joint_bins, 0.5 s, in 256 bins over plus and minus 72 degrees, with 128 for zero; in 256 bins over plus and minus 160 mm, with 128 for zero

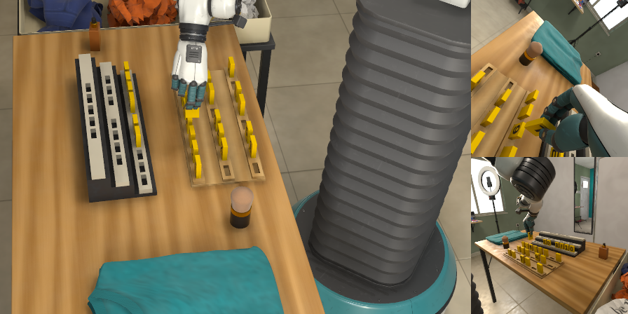R joints -18 55 109 58 -45 -24, 383 -404 145, 9 -10 -99, 83 56 2, 6, tips 15 36 125, 24 58 126, 7 57 126, -10 42 57, -22 42 51. Torso joints 448. Base. Camera 1541 267 1322, -64 -30 -71, -48 87 6

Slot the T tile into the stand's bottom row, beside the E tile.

164 83 98 41 100 207 0 128 128 128 128 128 128 128 128 128 128 128 128 128 128 128 128 128 128 128
